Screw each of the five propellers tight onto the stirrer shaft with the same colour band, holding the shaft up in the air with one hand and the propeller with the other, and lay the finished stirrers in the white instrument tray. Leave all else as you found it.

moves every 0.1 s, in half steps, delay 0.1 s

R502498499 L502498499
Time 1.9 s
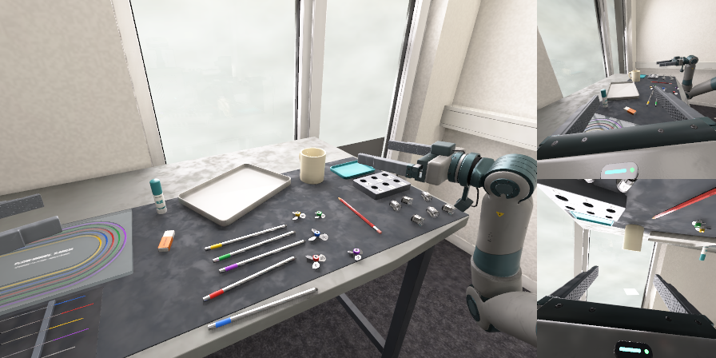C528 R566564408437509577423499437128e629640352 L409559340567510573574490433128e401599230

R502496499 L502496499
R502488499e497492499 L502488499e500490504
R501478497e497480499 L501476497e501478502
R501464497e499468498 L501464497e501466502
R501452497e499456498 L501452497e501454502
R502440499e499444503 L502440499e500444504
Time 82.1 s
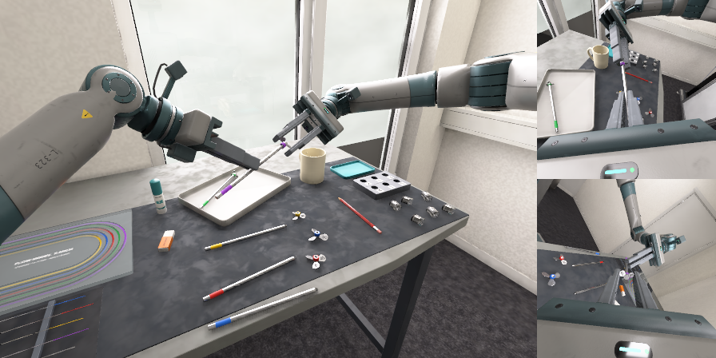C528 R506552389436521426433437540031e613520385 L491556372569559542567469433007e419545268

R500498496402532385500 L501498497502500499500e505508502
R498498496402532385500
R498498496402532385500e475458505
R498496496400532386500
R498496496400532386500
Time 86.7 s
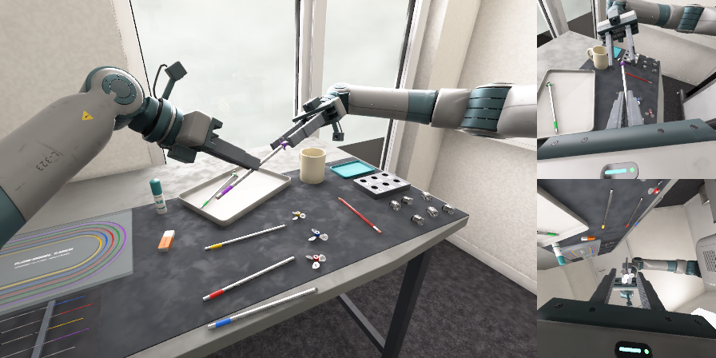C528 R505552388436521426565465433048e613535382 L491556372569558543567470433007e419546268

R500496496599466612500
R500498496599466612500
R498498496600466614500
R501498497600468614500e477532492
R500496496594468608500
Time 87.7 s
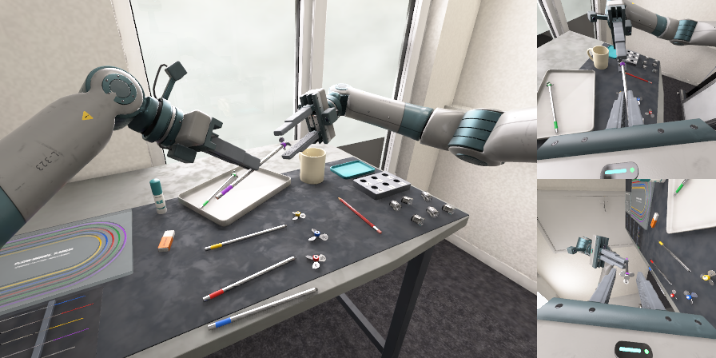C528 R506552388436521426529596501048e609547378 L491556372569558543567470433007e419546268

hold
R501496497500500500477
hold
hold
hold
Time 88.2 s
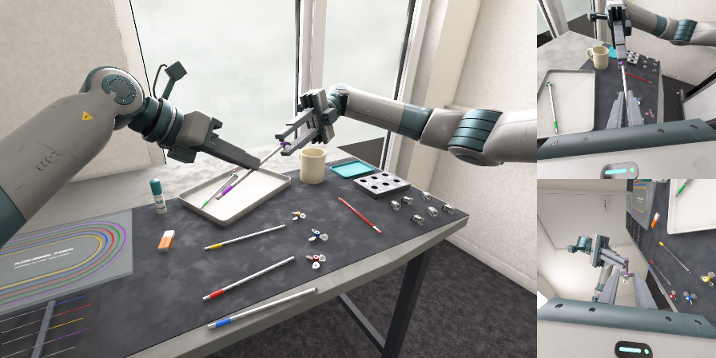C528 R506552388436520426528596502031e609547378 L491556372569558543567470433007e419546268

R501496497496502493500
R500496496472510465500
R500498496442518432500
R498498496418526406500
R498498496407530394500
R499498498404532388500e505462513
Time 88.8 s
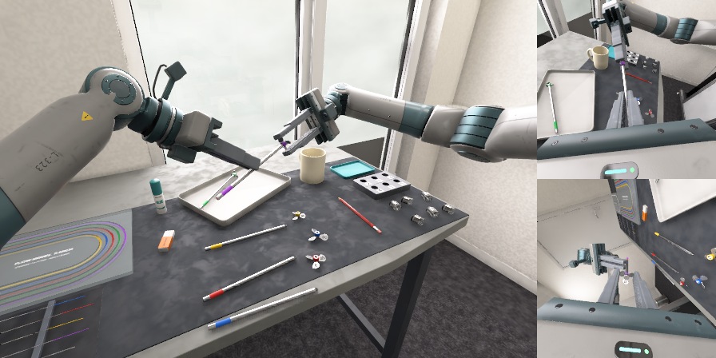C528 R506552388436521426553582478031e610544379 L491556372569558543567469433007e419546267

R501498497403532387500
R501498497402532385500
R500498496400530386500
R500498496400530386500e497462511
R500498496400530386500
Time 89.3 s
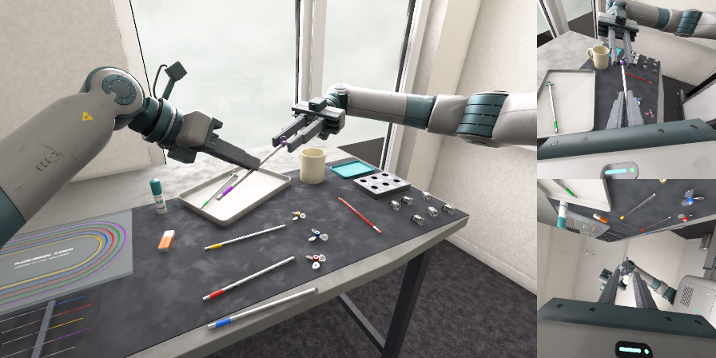C528 R505552389436520426575496434031e612537381 L492556372569558543568469433007e419546267

R500496496402530385500
R500496496402530385500
R500496496402532385500
R501498497400532386500e494460510
R501498497400532386500
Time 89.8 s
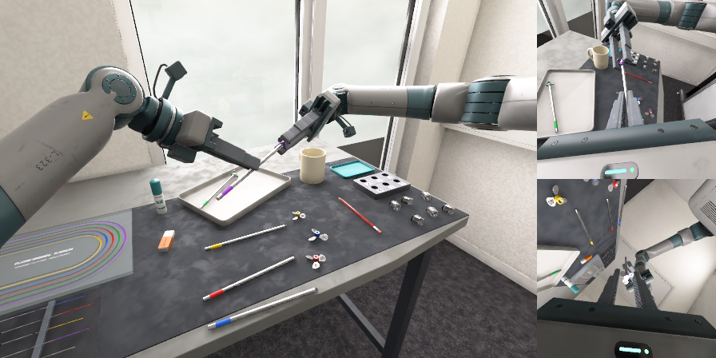C528 R505552388437520425524413456031e613530383 L491556372569558543567469433007e419546268

R501498497400532386500
R501496497400532386500
R500496496402532385500
R500496496402532385500
R500498496402530385500e482460508
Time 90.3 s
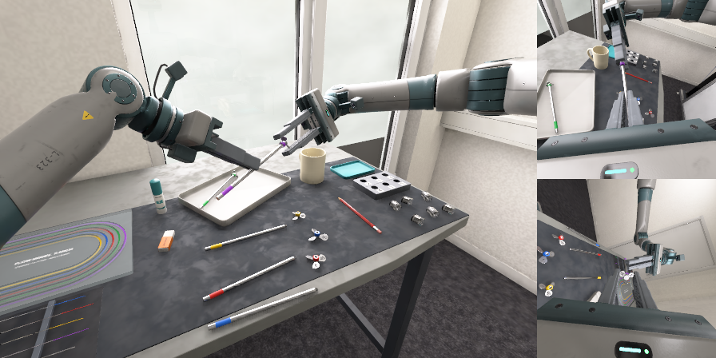C528 R505552388436520426448417522030e613522384 L492556372569558543567470433007e419546268

R501498497400530386500
R499498498400530386500
R501498497402530385500
R500498496402530385500e475456505
R502498495402530385500
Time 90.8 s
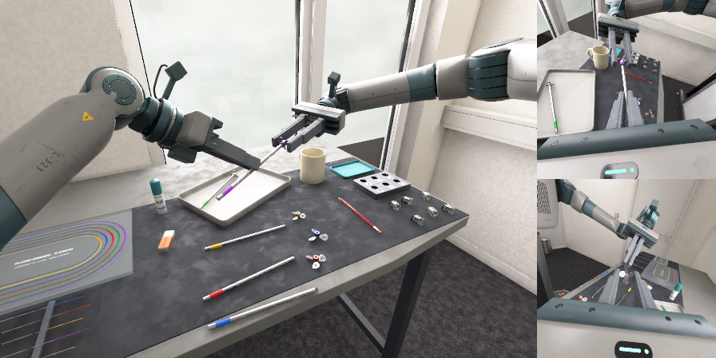C528 R505552388435520426425504566030e612515385 L492556372569558543568469433007e419546268

R500498496400530386500
R500498496400530386500
R501498497400530386500
R501496497400530386500e463464502
R500496496404528393500
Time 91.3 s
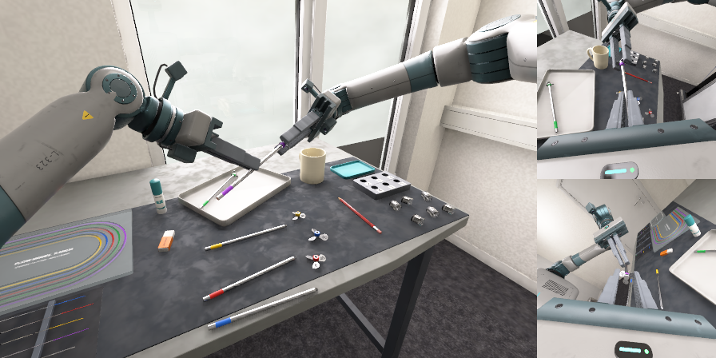C528 R505552388435521427478587545031e609506386 L492556372569558543567469433007e419546268

R500494496430522422500
hold
R500496496481506483500
R500496496493502495500
hold
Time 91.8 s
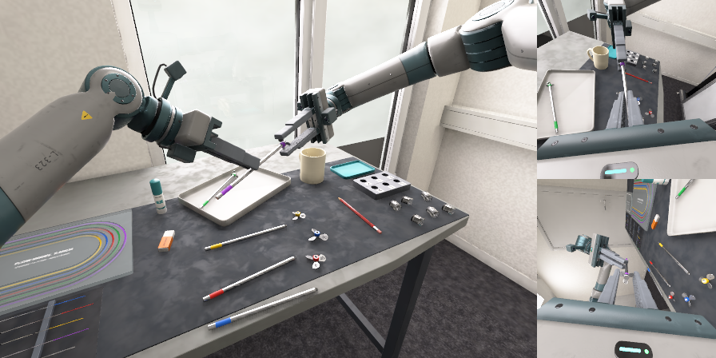C528 R505552388436522426528596504031e606500386 L491556372569558543567469433007e419546268

hold
R501496497498500501517
hold
hold
hold
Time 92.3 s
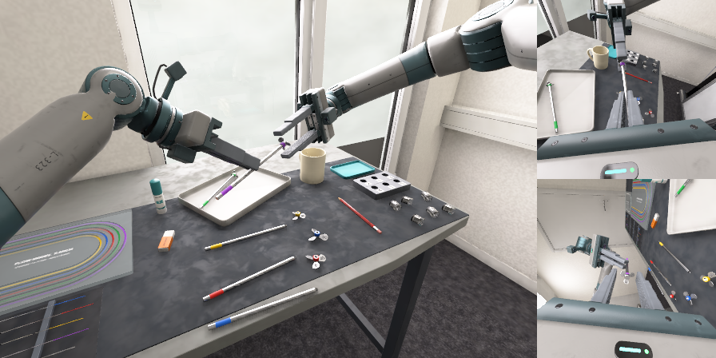C528 R505551388436521426529596502047e606500386 L491556372569558543567469433007e419546267

R500498496506498506500
R500498496531490535500
R500498496560480567500e501526502
R501498497582472594500
R501498497593468606500
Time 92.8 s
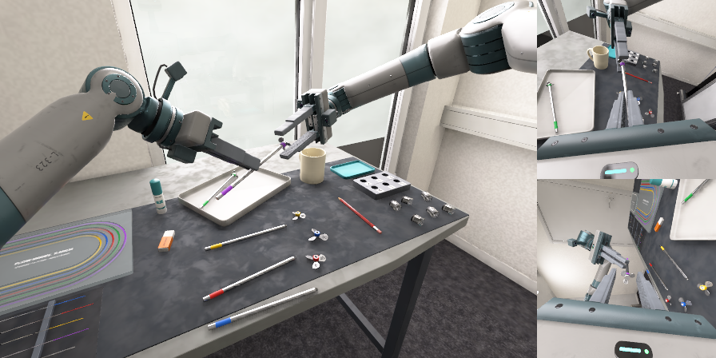C528 R505552388436521426515598515048e607502386 L491556372569558543567470433007e419546268

R501498497596468612500
R501498497599468612500e509542500
R501498497600468614500
R501498497600468614500
R501498497600466614500
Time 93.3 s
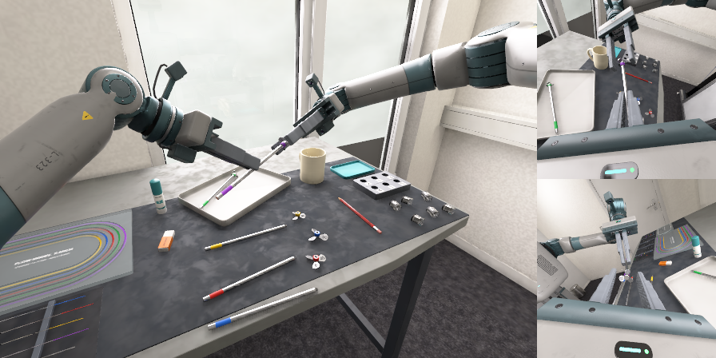C528 R505552388437521425444554563048e610510386 L492556372569558543567470433007e419546268

R499498498600466614500e503540496
R499498498600466614500
R499498498600468614500
R500498496597468613500
R501496497597468613500e502538495
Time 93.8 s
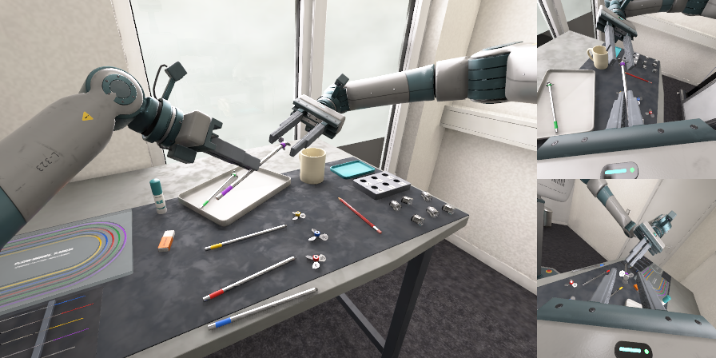C528 R505552388437522426425456550048e612517385 L491556372569558543567470433007e419546268

R501498497599466612500
R501496497600466614500
R498498496600466614500
R498498496598468615500
R499498498598468615500
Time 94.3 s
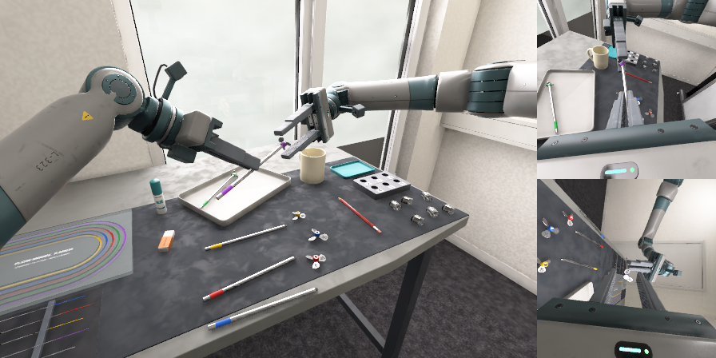C528 R505552388437523426481403486048e614525384 L492556372569558543567470433007e419546268

R501498497600468614500e492540493
R501496497600466614500
R500496496600466614500
R500498496599466612500
R501498497599466612500
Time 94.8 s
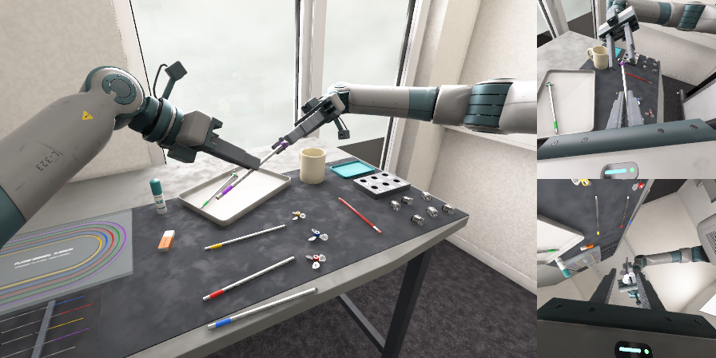C528 R505552388436522427555447436048e614533382 L492556372569558543567470433007e419546268

R501498497599466612500e481538490
R501498497598466615500
R500498496598466615500
R500498496600466614500e476534490
R500498496600468614500
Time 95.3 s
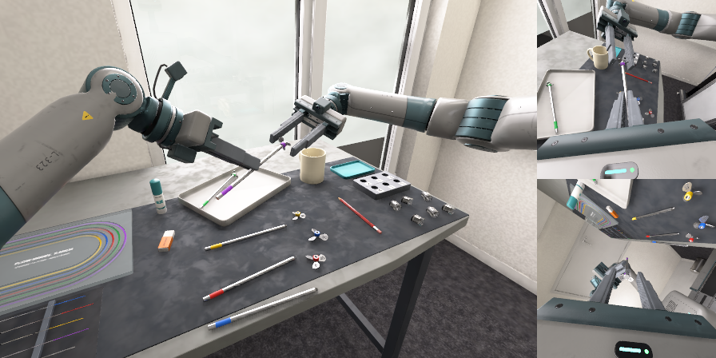C528 R506552389436521426573544449048e611541380 L491556372569558543567470433007e419546268

R500496496594468608500
R500496496569476579500
R501498497541486546500
hold
hold
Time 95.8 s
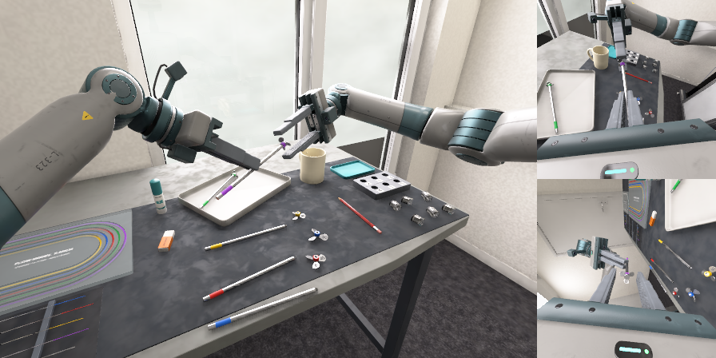C528 R506552388436521426531595500048e609547378 L491556372569558543567470433007e419546268

hold
hold
R498496496500500500477
hold
hold
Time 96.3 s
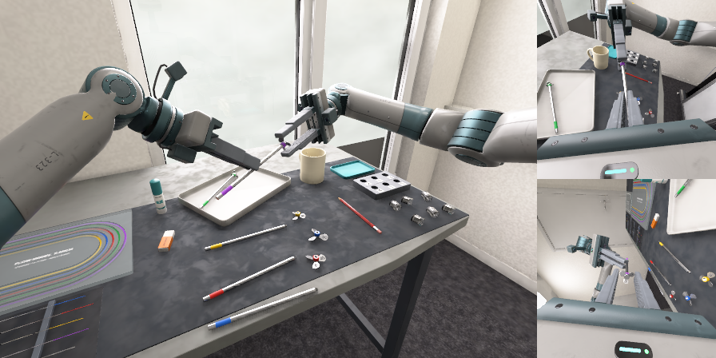C528 R506552388436521426528596503031e609547378 L491556372569558543567470433007e419546267

hold
R501498497494502494500
R501498497470510466500
R501498497440520433500
R500496496418526406500e507468512
R500496496407530394500
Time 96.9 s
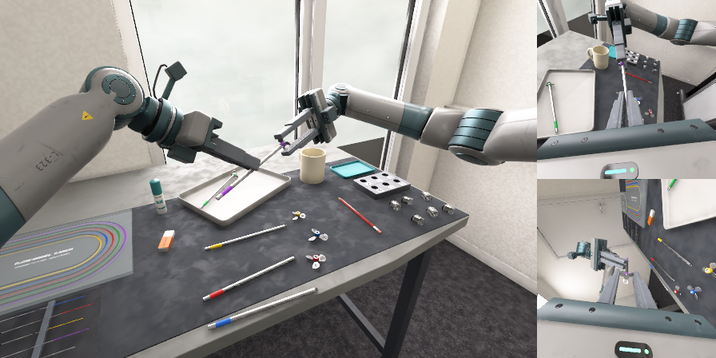C528 R506552389436521426542590489031e609546378 L491556372569558543567469433007e419546268

R500498496404532388500
R500498496401532388500
R499498498400532386500
R500498496400532386500e502458512
R500498496402532385500
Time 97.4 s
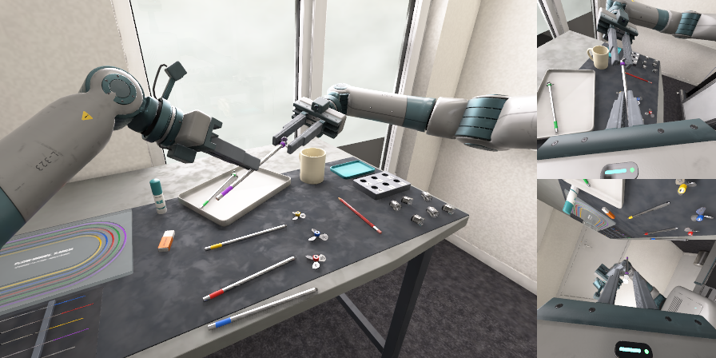C528 R505552388436520426577517438031e612539381 L491556372569558543567469433007e419546268

R500498496402532385500
R500498496400532386500
R500498496400532386500
R500498496400532386500
R500498496400532386500e490462510
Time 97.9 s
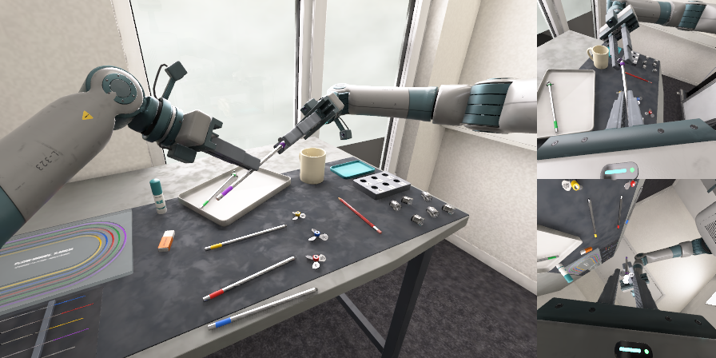C528 R505552388436521426538425446031e614531383 L491556372569558543567469433007e419546268

R500496496400532386500
R500496496400532386500
R499496498401532388500
R499498498401532388500e484458509
R499498498401532388500
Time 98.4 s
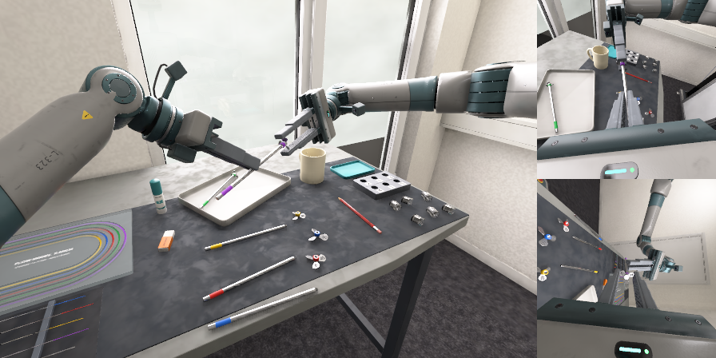C528 R505552388436521426461408508031e614524384 L491556372569558543567469433007e419546268

R500498496400532386500
R500496496402532385500
R500496496402532385500
R500498496402532385500
R500498496400532386500e472458507
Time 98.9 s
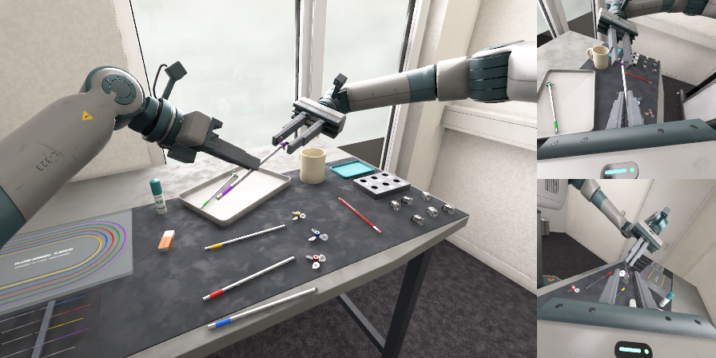C528 R505552388436521426423483562030e613515385 L492556372569558543567469433007e419546268

R500498496400530386500 Le505502504
R500498496400530386500
R500498496400530386500
R500496496400530386500
R500494496401530388500e464462501
